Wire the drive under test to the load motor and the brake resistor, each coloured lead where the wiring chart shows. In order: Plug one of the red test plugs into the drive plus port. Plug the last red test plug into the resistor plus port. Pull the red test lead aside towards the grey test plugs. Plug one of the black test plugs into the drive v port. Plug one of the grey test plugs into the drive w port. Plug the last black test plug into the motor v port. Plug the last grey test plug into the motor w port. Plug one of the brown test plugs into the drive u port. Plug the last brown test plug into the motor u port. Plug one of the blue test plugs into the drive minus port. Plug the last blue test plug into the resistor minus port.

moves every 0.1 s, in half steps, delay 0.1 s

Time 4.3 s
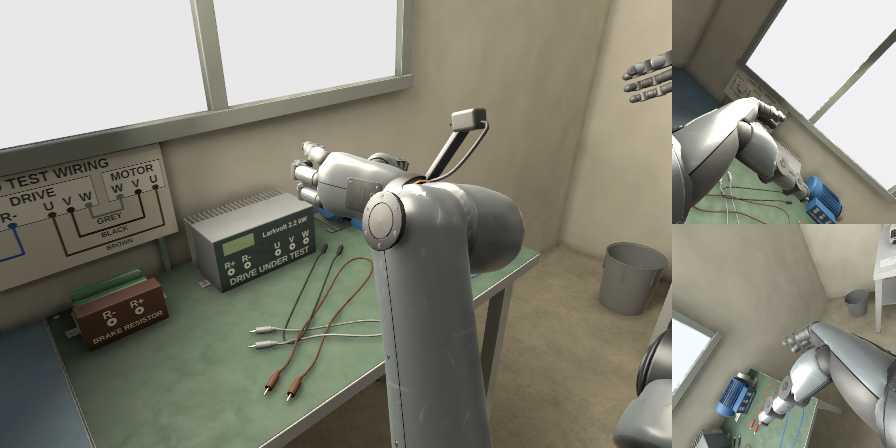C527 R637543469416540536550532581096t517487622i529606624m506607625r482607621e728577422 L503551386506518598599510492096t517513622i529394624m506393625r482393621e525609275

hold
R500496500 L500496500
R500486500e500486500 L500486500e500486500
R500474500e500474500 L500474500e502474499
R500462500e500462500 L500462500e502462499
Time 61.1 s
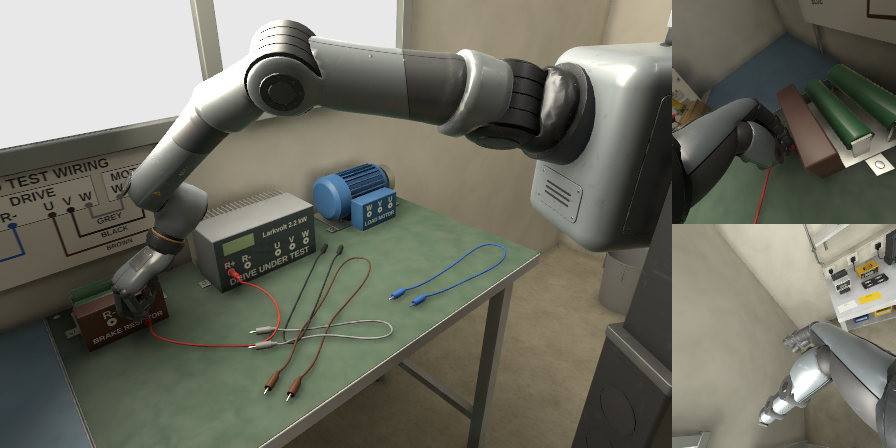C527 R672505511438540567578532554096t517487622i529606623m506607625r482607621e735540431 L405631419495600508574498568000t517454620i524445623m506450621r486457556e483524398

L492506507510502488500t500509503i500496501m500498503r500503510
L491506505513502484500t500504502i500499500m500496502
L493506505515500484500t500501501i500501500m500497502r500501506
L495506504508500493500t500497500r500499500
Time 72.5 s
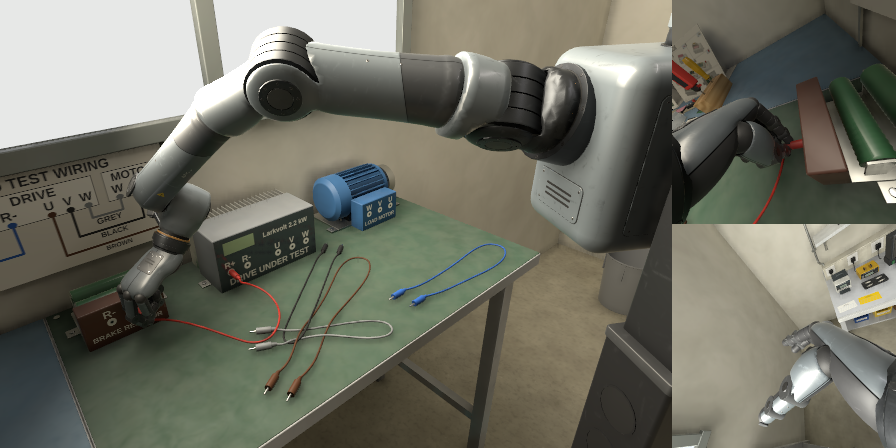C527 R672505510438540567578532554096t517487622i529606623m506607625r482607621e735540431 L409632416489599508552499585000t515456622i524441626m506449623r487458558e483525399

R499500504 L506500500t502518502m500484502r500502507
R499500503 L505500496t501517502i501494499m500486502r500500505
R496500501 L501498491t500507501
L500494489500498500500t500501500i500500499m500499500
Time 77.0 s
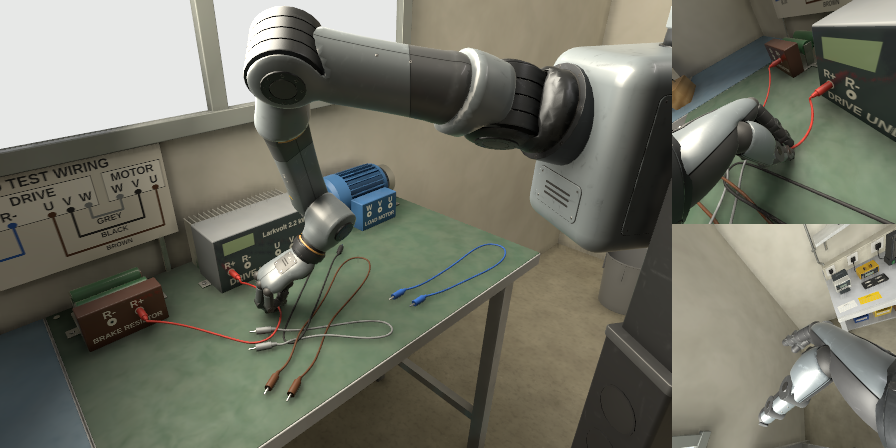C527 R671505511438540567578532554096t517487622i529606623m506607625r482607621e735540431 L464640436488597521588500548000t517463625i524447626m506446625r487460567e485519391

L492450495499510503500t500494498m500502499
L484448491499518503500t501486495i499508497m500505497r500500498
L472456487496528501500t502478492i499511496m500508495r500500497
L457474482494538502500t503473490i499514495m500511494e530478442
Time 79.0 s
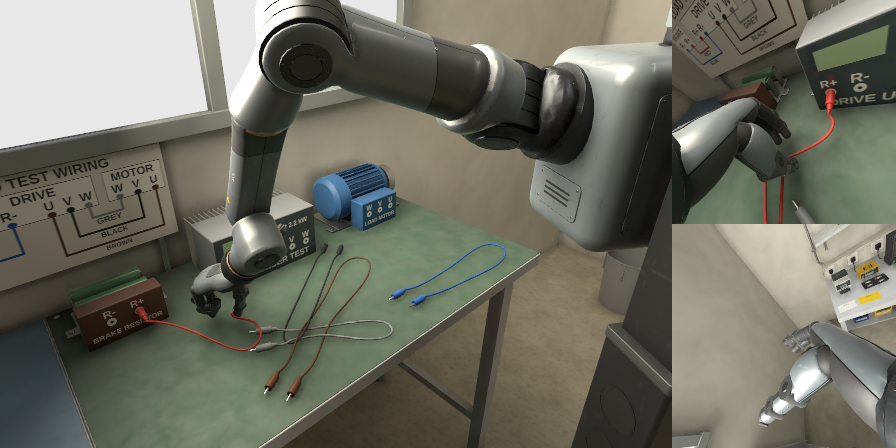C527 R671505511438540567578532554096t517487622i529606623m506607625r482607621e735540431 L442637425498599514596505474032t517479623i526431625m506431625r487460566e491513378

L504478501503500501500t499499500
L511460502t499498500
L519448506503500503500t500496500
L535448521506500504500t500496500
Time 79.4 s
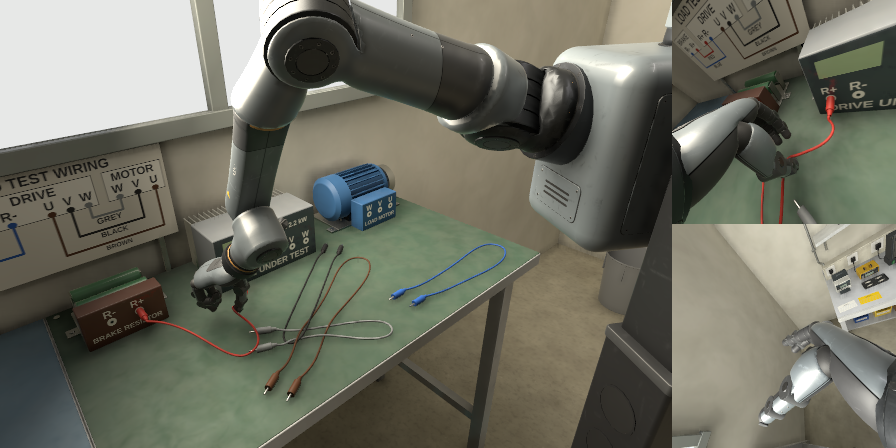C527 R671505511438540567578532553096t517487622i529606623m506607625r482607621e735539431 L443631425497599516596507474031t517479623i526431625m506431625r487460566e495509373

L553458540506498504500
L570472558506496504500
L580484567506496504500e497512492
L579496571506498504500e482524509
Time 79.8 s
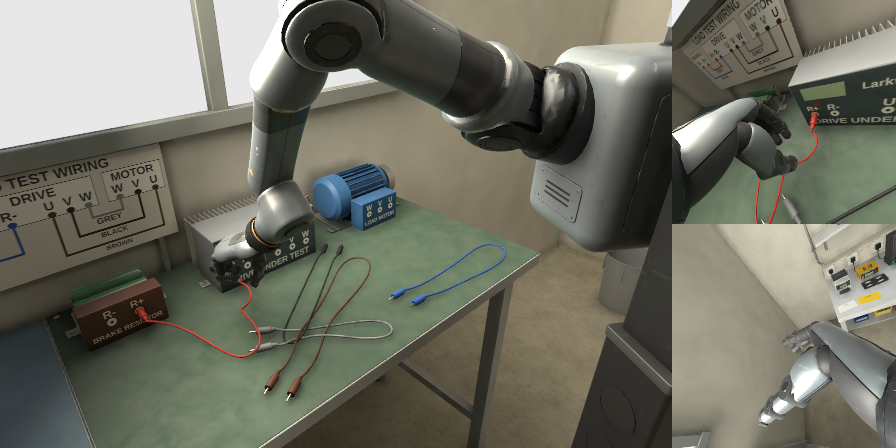C527 R671505511438540567578532553096t517487622i529606623m506607625r482607621e735539431 L455622435493598520596511476027t517475623i526431625m506431625r487460566e498508369

L575506573505498502500
L567520573
L561530574502498499500
L556534573
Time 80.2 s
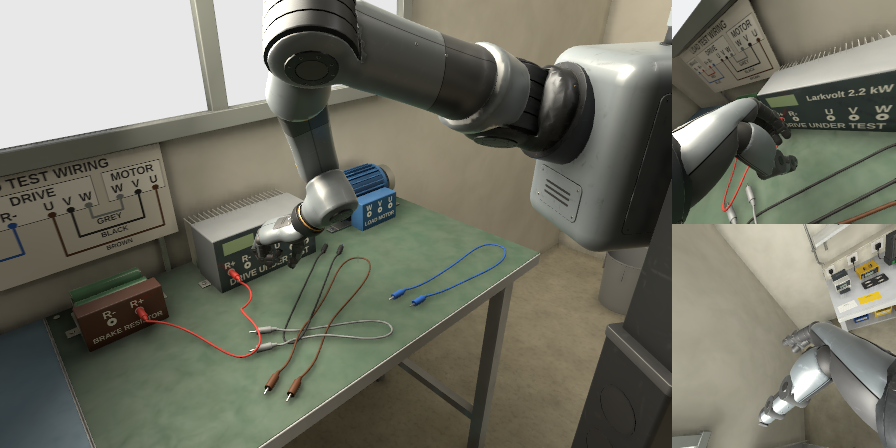C527 R671505511438540567578532554096t517487622i529606623m506607625r482607621e735540431 L471625450492597522597513478027t517475623i526431625m506431625r487460566e489514381

L551532564500498500500
L539524550
L526514531
L514506514
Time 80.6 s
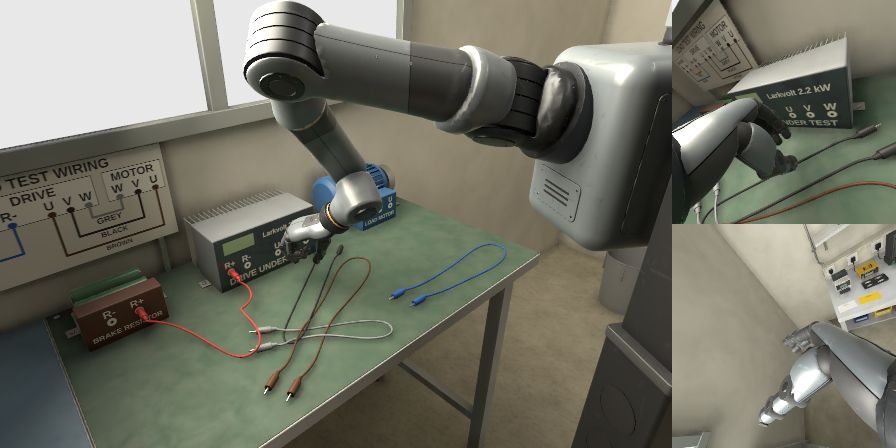C527 R671505511438540567578532553096t517487622i529606623m506607625r482607621e735539431 L481631463491597523597513479027t517475623i526431625m506431625r487460566e484520396

L503502503
hold
hold
hold
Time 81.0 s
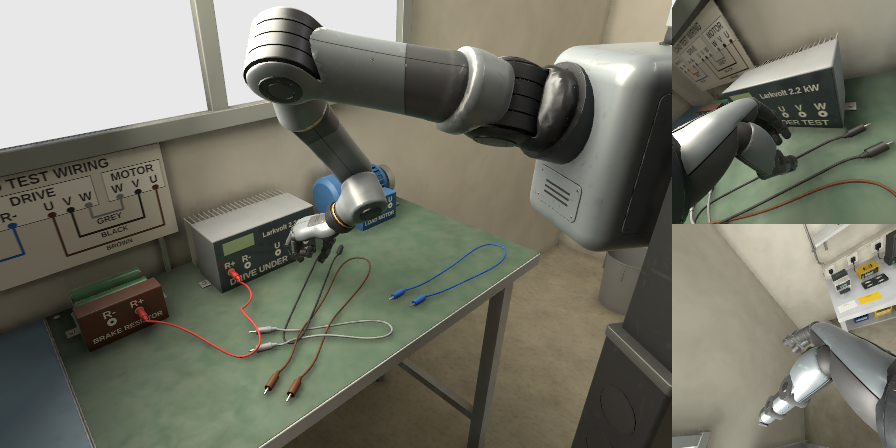C527 R671505511438540567578532554096t517487622i529606623m506607625r482607621e735540431 L482631463491597523597513479027t517475623i526431625m506431625r487460566e484520397

hold
L499506504499500498500
L497516510497500497500
L495528517494500494500
L492538520491500493500
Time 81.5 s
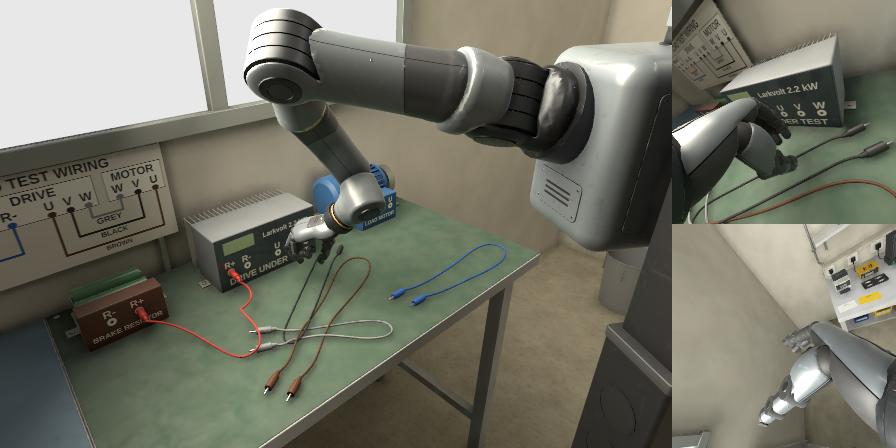C527 R671505511438540567578532554096t517487622i529606623m506607625r482607621e735540431 L482634465493598521597511479027t517475623i526431625m506431625r487460566e483522400

L495542517491500493500
L497538510494500494500
L499526503
L498516501497500499500
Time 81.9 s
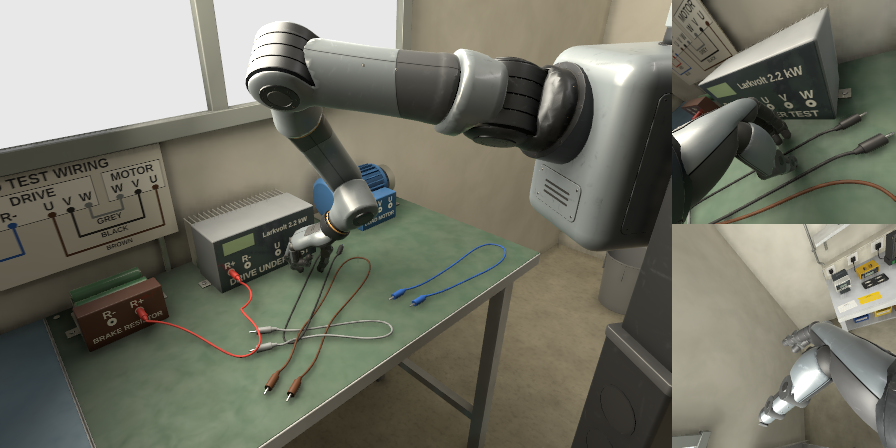C527 R671505511438540567578532553096t517487622i529606623m506607625r482607621e735539431 L481642468498599516598505479027t516475623i526431625m506431625r487460566e483525407

hold
L497514499t500497500i500504500m500505500
hold
Li500504500
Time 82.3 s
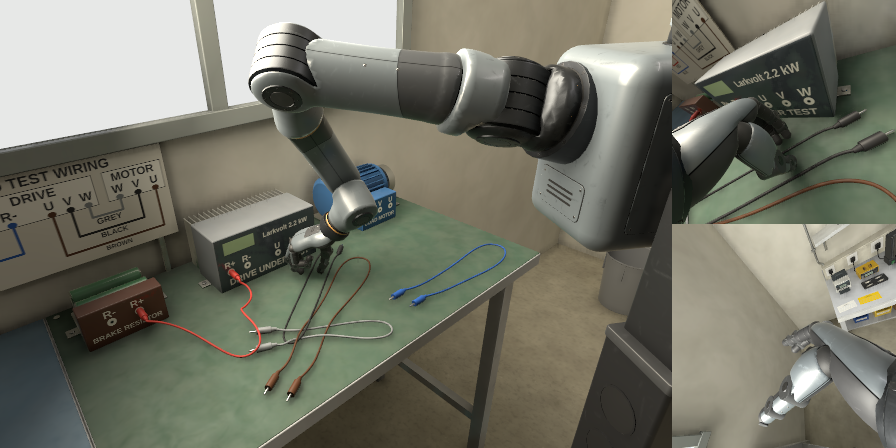C527 R672505511438540567578532554096t517487622i529606623m506607625r482607621e735540431 L481642468498599515598505478024t516474623i525433625m506433624r487460566e483525407

Li500505500m500504500
Lt500497500m500504500
Li500505500m500504500
Lt500496500i500505500m500504500
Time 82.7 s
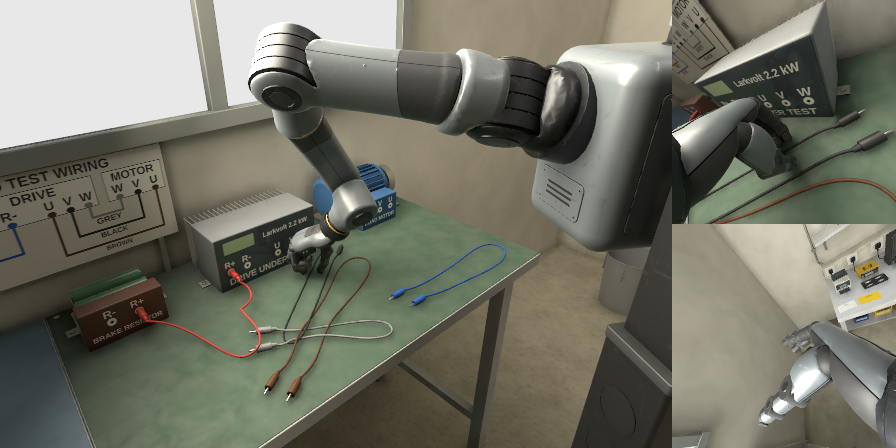C527 R672505511438540567578532554096t517487622i529606623m506607625r482607621e735540431 L481642468499599515598505478017t516473623i525439625m506439624r487460566e483525407

Li500505500m500504500
Li500505500m500504501
Lt501495500i500505500m500504501
Li500505500m500504501
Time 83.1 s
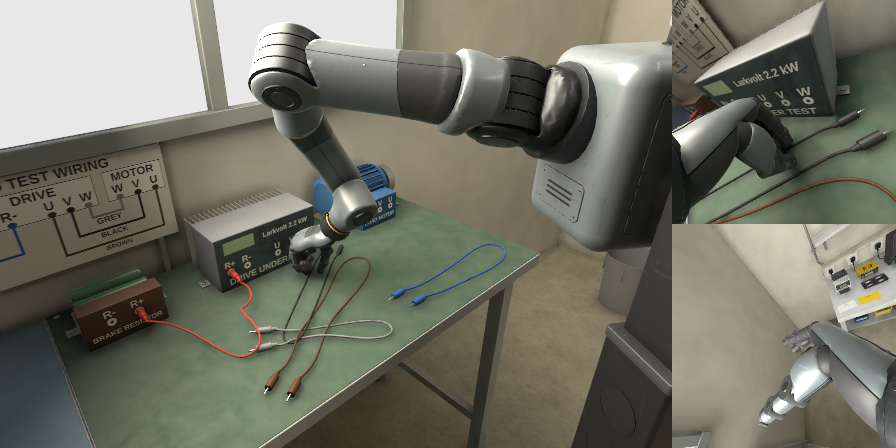C527 R672505511438540567578532554096t517487622i529606623m506607625r482607621e735540431 L481642468499599515598505479011t516472623i524445625m506444624r487460566e483525407

Lt500495500m500504500
Lt500494500m500504501
Li500503500m500504501
Lt500494500i500504499m500504501
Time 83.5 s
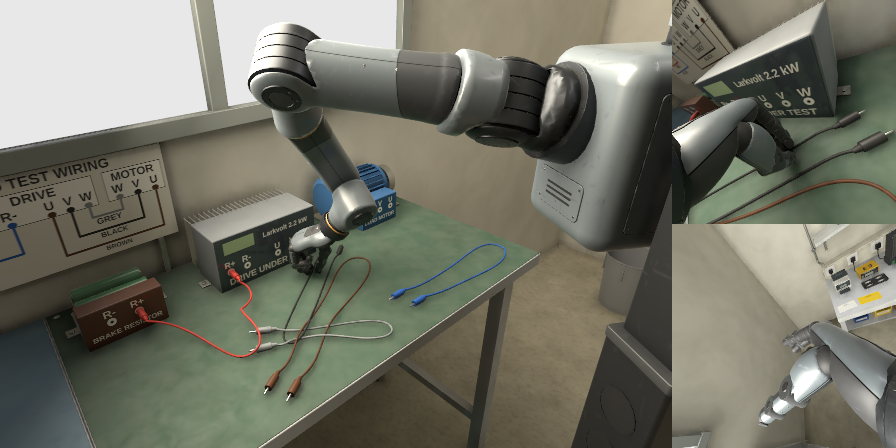C527 R672505511438540567578532554096t517487622i529606623m506607625r482607621e735540431 L481642468498599515598505479002t517467624i524449625m506449624r487460566e483525407

Lt500494500m500504501
Lt500493500
Lt500492500
Lt500491499
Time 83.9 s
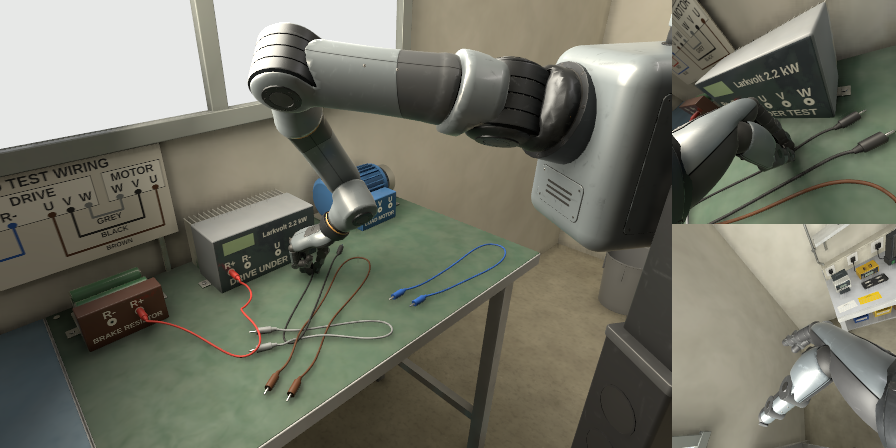C527 R672505511438540567578532554096t517487622i529606623m506607625r482607621e735540431 L481641468498599515598505478000t517464625i524451624m506453624r487460566e483525407

Lt500490499
Lt501489497m500502499
Lt502481493i499508497m500506497r500500498
Lt503473488i499513495m500510494r500500497
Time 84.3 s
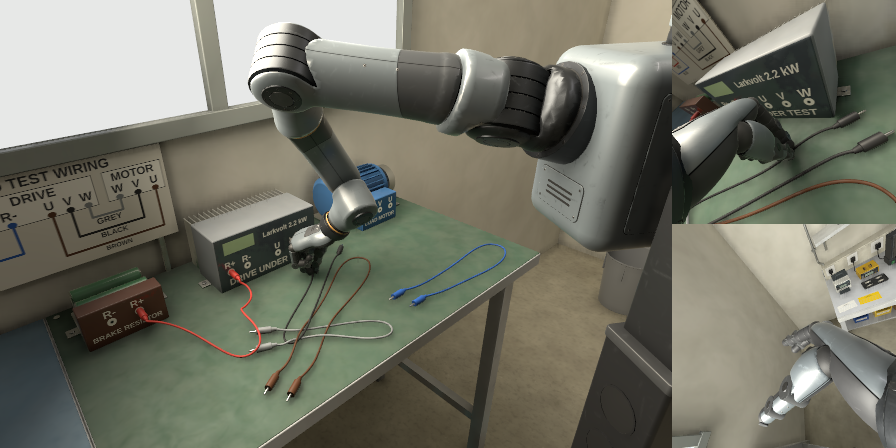C527 R672505511438540567578532554096t517487622i529606623m506607625r482607621e735540431 L481641468498599515598505478000t516461625i524450625m506453624r487460566e483525407

Lt504473488m500510494
Li499512495r500500497
L499510496r500500497
L498508490
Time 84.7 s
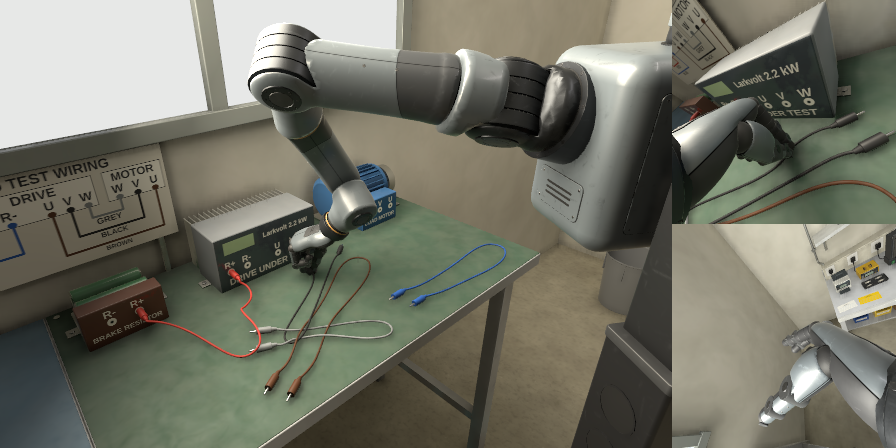C527 R672505511438540567578532554096t517487622i529606623m506607625r482607621e735540431 L481642468498599515598505479000t516459624i524452624m506454623r487460563e483525407

L498504482499502498500r500500497
L495502470497504499500
L492500460497506499500r500499497
L489500453497510499500
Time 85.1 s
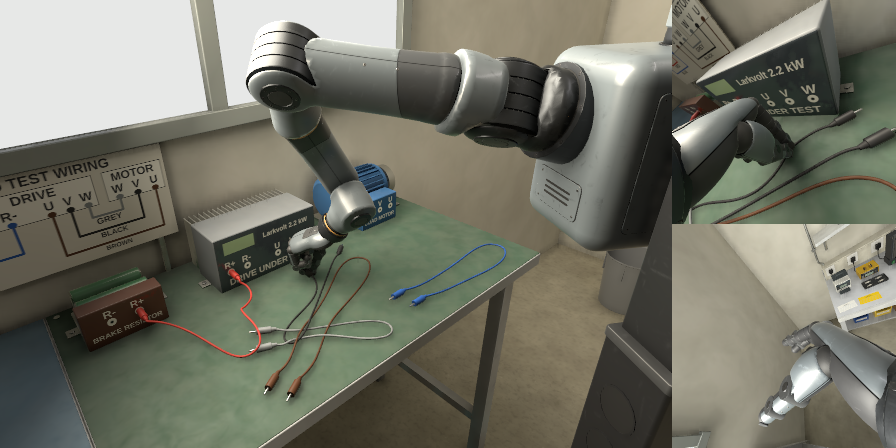C527 R671505511438540567578532553096t517487622i529606623m506607625r482607621e735539431 L480642463499599514597504476000t515459624i524452624m506454624r487459559e483524402

L490500450497510499500r500499498
L493498451497510499500r500499499
L491498452497512499500r500499499
L489500453497510499500t504477490i499510495m500509495r500499499
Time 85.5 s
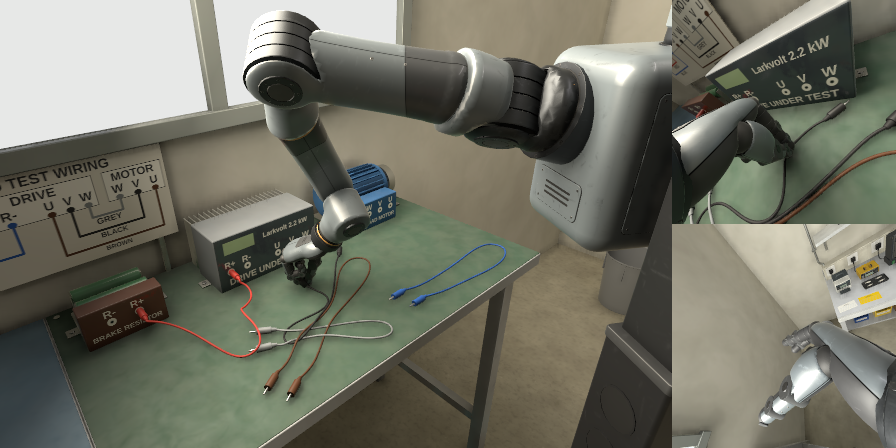C527 R671505511438540567578532554096t517487622i529606623m506607625r482607621e735539431 L478641452501599511595503468000t515459624i524452624m506454624r487458557e484520393

L489500453497510499500t503484494i499506497m500506497
L492500460497508499500t502487496i500505498m500504498
L494500472499506498500t502488496
L499500485t502491497i500506498m500502498r500500501
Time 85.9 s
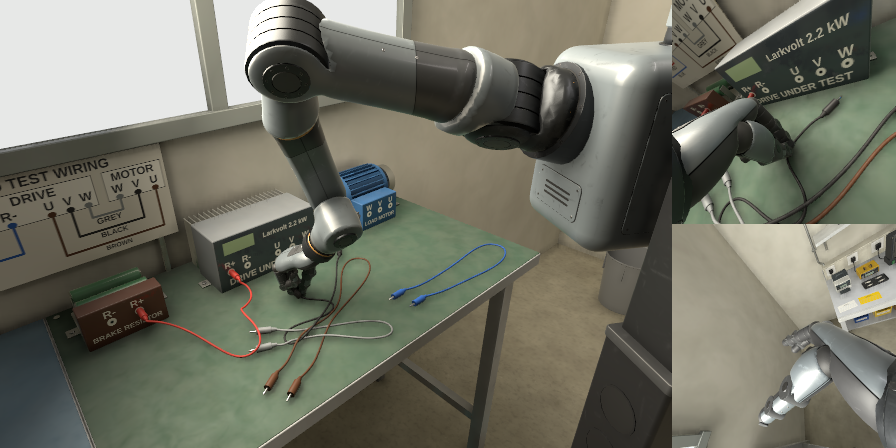C527 R671505511438540567578532554096t517487622i529606623m506607625r482607621e735539431 L476641444502599510593501463000t516457624i524449625m506453624r486457556e486517387

L500500494t501502499i500497500m500493500r500501504
Lt500514500i501487501m500482501r500503507
Lt500518500i501488499m500484500r500501506
Lt500517500i502483499m500485500r500500506
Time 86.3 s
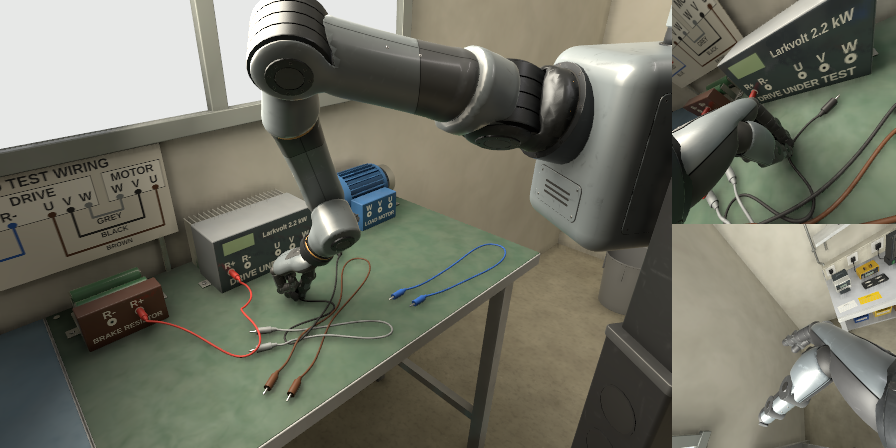C527 R671505511438540567578532554096t517487622i529606623m506607625r482607621e735539431 L476641443503599510592501462004t517463623i524443625m506442625r487459561e487516387

Lt500513500i501490499r500500504
Lt500509500i500495500r500501503
hold
L500496500e503502490
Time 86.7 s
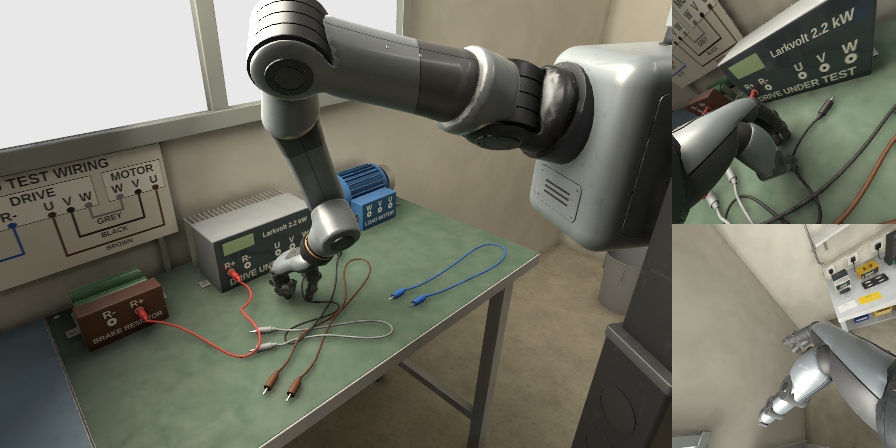C527 R671505511438540567578532554096t517487622i529606623m506607625r482607621e735539431 L476641443503599510592501462030t517477623i526431624m506431624r487460566e487516387

L500488500t500502500
L501478504t500498500
L504468511498498501500t500496500
L508466529497492499500
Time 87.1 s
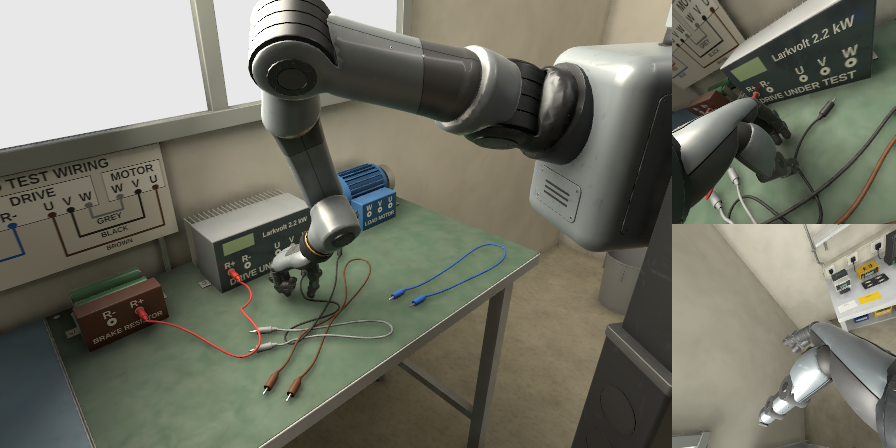C527 R671505511438540567578532554096t517487622i529606623m506607625r482607621e735539431 L476638444503599510593501462031t517479623i526431624m506431624r487460567e488515383

L514474550497488497500t500497500
L517484564497484497500
L518490572496482495500
L516494562497484497500
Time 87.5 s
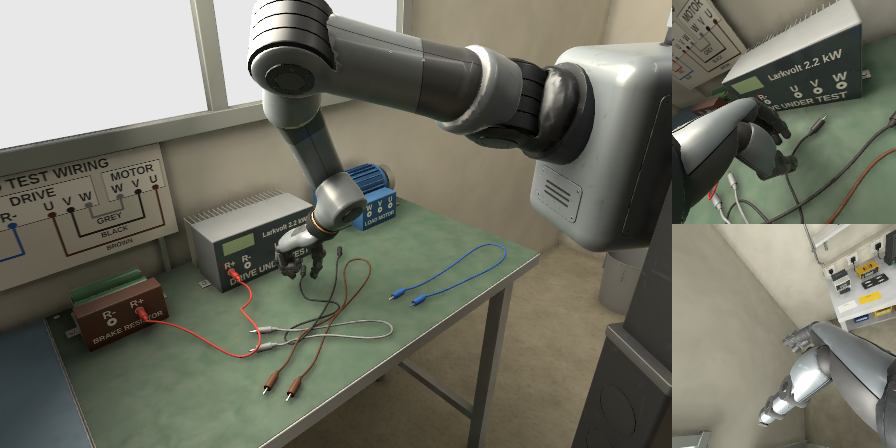C527 R671505511438540567578532554096t517487622i529606623m506607625r482607621e735540431 L479633454504600508596499472027t517475623i526431624m506431624r487460567e486517390

L512494545497490499500
L507496525499494498500
hold
hold
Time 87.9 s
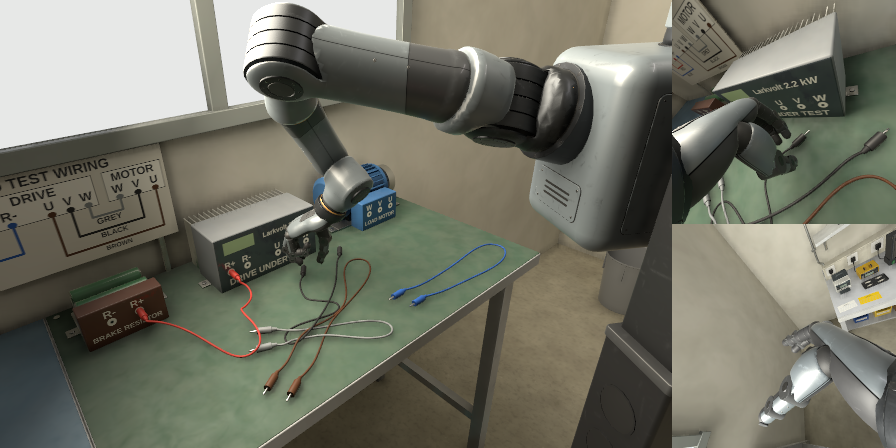C527 R671505511438540567578532553096t517487622i529606623m506607625r482607621e735540431 L482632463505600507598496479027t517475623i526431624m506431624r487460567e484519395

L500500500
hold
hold
L496504501500494500500
L489508506500488500500t500496500i500502500m500502500r500500499
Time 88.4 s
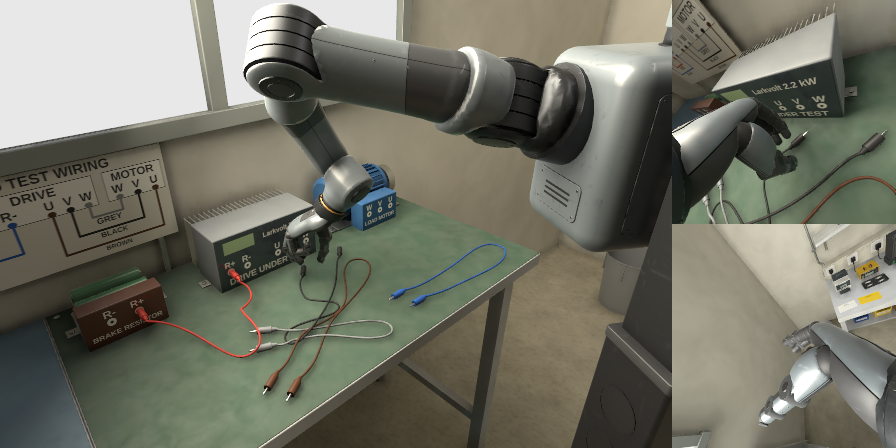C527 R671505511438540567578532554096t517487622i529606623m506607625r482607621e735540431 L481632463505600507598496480027t517475623i526431624m506431624r487460567e484520396

L483514511500480500500t500499500r500499500
L477522513500474500500t500498500r500499500
L479528512500476500500t500492498i500504499m500504499r500500498
L486532507500482500500t500499500i500501500m500501500r500501500
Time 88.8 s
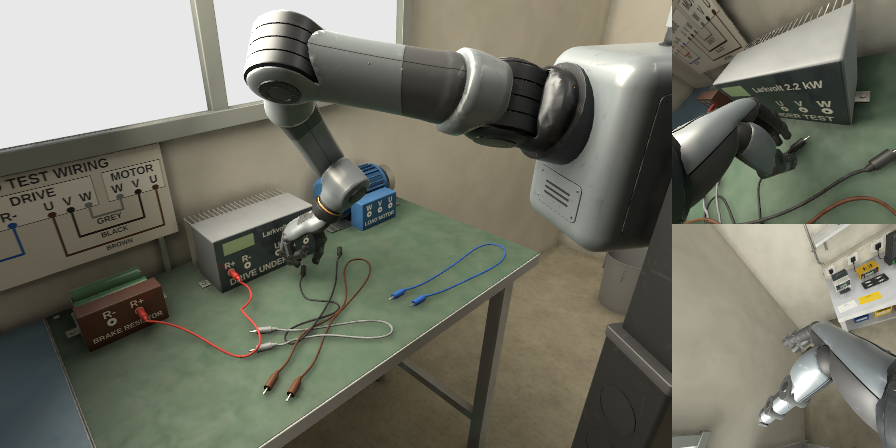C527 R671505511438540567578532554096t517487622i529606623m506607625r482607621e735540431 L478636465504600508600496494023t517473623i525433624m506433624r487459566e483523403

L492532503500490500500t500496499i500502499m500502499r500500499
L498530501t500504501i500499501m500499501r500500501
L500522500t500498500i500501500m500501500
L499514498t500502501i500500501m500500501r500500501
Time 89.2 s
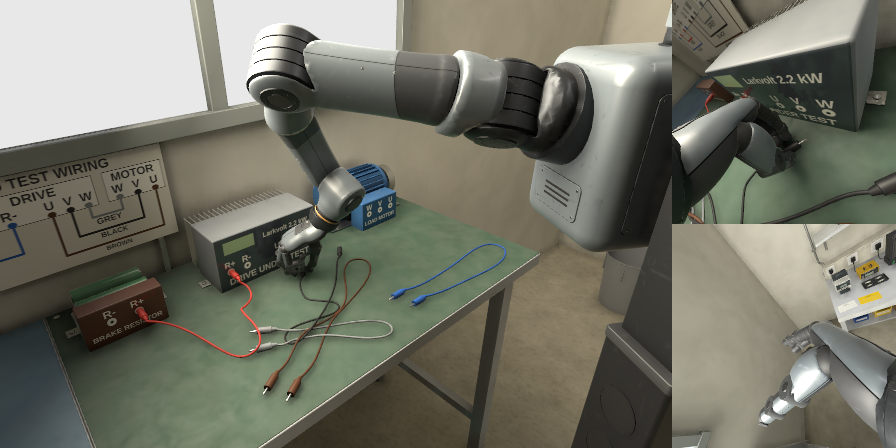C527 R671505511438540567578532554096t517487622i529606623m506607625r482607621e735539431 L476642466504600508600496501018t517470623i525435624m506436623r487460566e483526408

Lt500497501i500503501m500502502
hold
L502512499t500496500i500505500m500503501
Lt500495500i499506500m500503501
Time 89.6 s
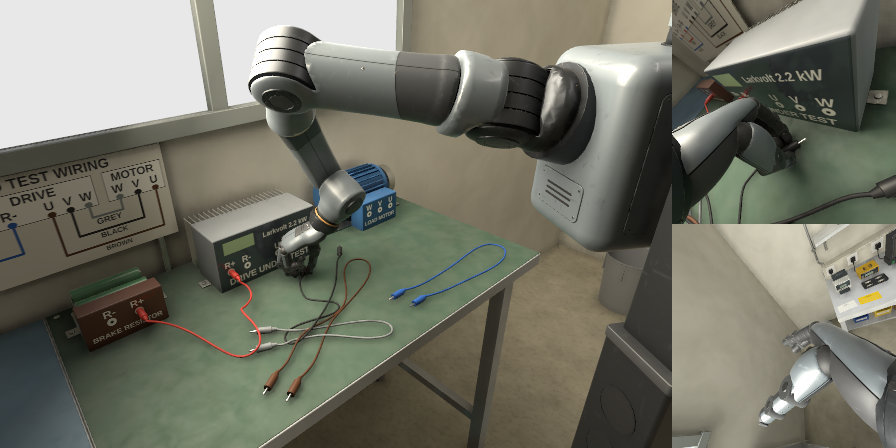C527 R672505511438540567578532554096t517487622i529606623m506607625r482607621e735540431 L476642466502600508600498501013t517468624i525438625m506439624r487460566e483526408

Lt500495500i499506500m500503501
Lt499500500m500503501
Lt500496499i500504499m500501500
Lt501490497i499507498m500502499r500500498
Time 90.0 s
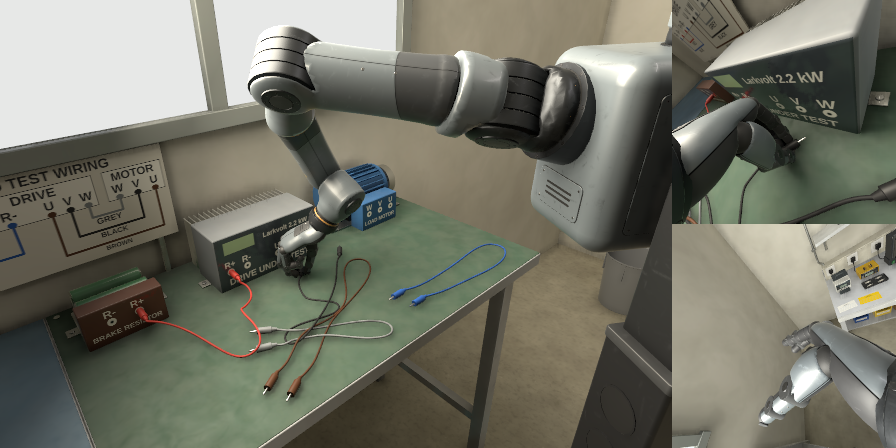C527 R672505511438540567578532554096t517487622i529606623m506607625r482607621e735540431 L475642466502600508600498501009t517467624i525441626m506442624r487460566e483526408

Lt502484495i499509497m500504498r500500497
Lt502483494i499510496m500505497
L508510497i499511496m500507497r500500497
L508504497r500500497
